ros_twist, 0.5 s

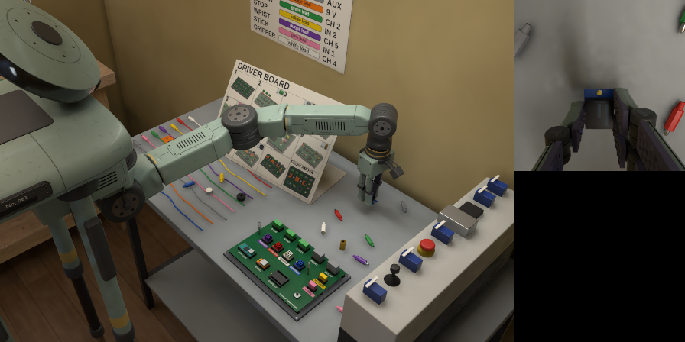R 800 -347 55, 0 0 -100, -99 10 0, 25. Base. Camera -127 -913 995, 51 58 -63, 74 -67 0

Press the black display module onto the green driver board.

twist: {linear: {x: -0.191, y: -0.012, z: 0.049}, angular: {x: 0.00, y: 0.00, z: -1.42}}
gripper: {position: 0.014}
cmd_vel: {linear: {x: 0.000, y: 0.000}, angular: {z: 0.000}}
